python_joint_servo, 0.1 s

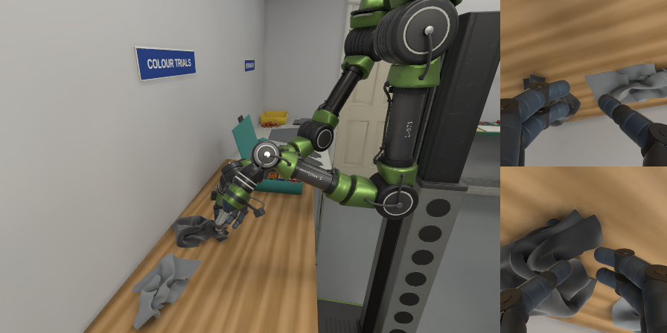R joints -42 29 53 -42 -79 -72, 571 110 927, 17 11 -98, -58 82 -1, 22, tips 0 -20 146, 12 19 147, -12 19 146. L joints 6 -10 123 -25 -76 -116, 480 285 1052, 31 -14 -94, 43 90 0, 28, tips 0 23 146, 12 -22 146, -12 -22 146. Torso joints 799. Base. Camera 290 879 1494, 19 -90 -38, -98 -20 0
right.servo_j([-0.725, 0.501, 0.933, -0.739, -1.386, -1.261])
right.gripper.move(0.022)
right.move_thumb(0.000, -0.020, 0.146)
right.move_index(0.012, 0.019, 0.147)
right.move_middle(-0.012, 0.019, 0.146)
left.servo_j([0.103, -0.180, 2.149, -0.444, -1.332, -2.028])
left.gripper.move(0.028)
left.move_thumb(0.000, 0.023, 0.146)
left.move_index(0.012, -0.022, 0.146)
left.move_middle(-0.012, -0.022, 0.146)
torso.move(0.799)
base.move(0.000, 0.000, 0.000)

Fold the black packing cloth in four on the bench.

right.servo_j([-0.727, 0.546, 0.796, -0.751, -1.320, -1.184])
right.move_thumb(0.000, -0.021, 0.146)
right.move_index(0.012, 0.018, 0.147)
left.servo_j([0.102, -0.182, 2.151, -0.445, -1.333, -2.027])
left.gripper.move(0.027)
left.move_thumb(0.000, 0.022, 0.146)
left.move_index(0.012, -0.021, 0.146)
left.move_middle(-0.012, -0.021, 0.146)
